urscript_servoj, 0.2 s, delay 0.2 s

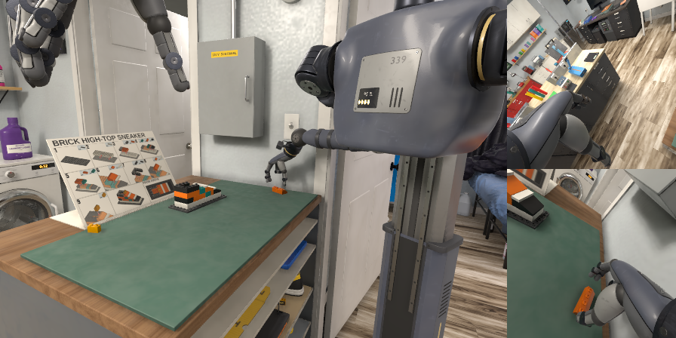R joints -56 -7 79 110 49 -52 7, -93 -602 63, 1 1 -100, 19 -98 -1, 71, tips 14 4 125, 24 90 126, 7 90 125, -10 40 66, -21 39 60. L joints 88 21 -65 91 54 -98 60, 606 54 398, 0 0 -100, -100 0 0, 96, tips 15 12 123, 21 -106 124, 4 -106 125, -13 -107 122, -28 -104 102. Torso joints 827. Base. Camera 651 352 371, -54 -82 -21, -84 54 2
servoj([-0.9762, -0.1272, 1.3753, 1.9174, 0.8606, -0.9052, 0.1228]) # right
rq_move(66) # right
set_thumb([0.014, 0.004, 0.125]) # right
set_index([0.024, 0.090, 0.126]) # right
set_middle([0.007, 0.090, 0.125]) # right
set_ring([-0.010, 0.040, 0.066]) # right
set_little([-0.021, 0.039, 0.060]) # right
servoj([1.5412, 0.3682, -1.1400, 1.5930, 0.9454, -1.7062, 1.0424]) # left
rq_move(0) # left
set_thumb([0.015, 0.012, 0.123]) # left
set_index([0.021, -0.106, 0.124]) # left
set_middle([0.004, -0.106, 0.125]) # left
set_ring([-0.013, -0.107, 0.122]) # left
set_little([-0.028, -0.104, 0.102]) # left
set_torso([0.827])
set_base([0.000, 0.000, 0.0000])

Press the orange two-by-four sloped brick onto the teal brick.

servoj([-1.0107, -0.1388, 1.3307, 1.8938, 0.8031, -0.8510, 0.2477]) # right
rq_move(65) # right
set_thumb([0.015, 0.003, 0.125]) # right
servoj([1.5397, 0.3687, -1.1406, 1.5952, 0.9441, -1.7056, 1.0439]) # left
set_torso([0.828])
set_base([0.000, 0.000, -0.0001])
